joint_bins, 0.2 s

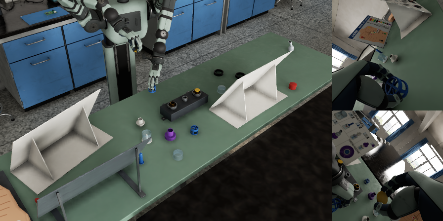R joints 162 35 40 120 31 0 -27, 513 -123 307, 29 11 -95, 88 35 31, 21, tips 13 21 104, 20 55 105, 5 55 105, -9 36 47. L joints 130 -6 30 97 3 10 -22, 555 -63 99, 14 -12 -98, -78 60 -18, 31, tips 13 -17 104, 21 -62 105, 5 -61 105, -9 -35 48. Torso joints 668. Base. Camera 1874 -674 1097, -69 36 -62, 46 89 0

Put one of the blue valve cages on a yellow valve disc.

128 128 128 128 128 128 128 20 128 128 128 128 128 128 128 128 128 128 128 128 149 143 128 164 122 160 126 52 128 128 128 128 128 128 128 128 128 128 128 128 128 128 128 128
